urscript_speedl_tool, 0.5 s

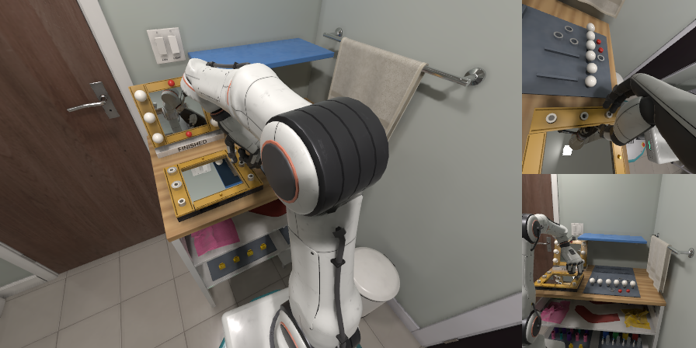R -59 481 548, -19 98 6, 98 19 -7, 40, tips 21 36 176, 34 97 178, 9 97 178, -14 57 94, -30 55 85. Base. Head -20 45. Camera 584, 0 71 71, 100 0 0

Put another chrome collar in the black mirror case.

speedl(in_tool([0.031, 0.091, -0.016, 0.00, 0.10, 0.73]), a=5)
rq_move(180)
set_thumb([0.000, 0.000, 0.000])
set_index([0.000, 0.000, 0.000])
set_middle([0.000, 0.000, 0.000])
set_ring([0.000, 0.000, 0.000])
set_little([0.000, 0.000, 0.000])
set_base([0.000, 0.000, 0.000])
set_head([0.00, 0.00])
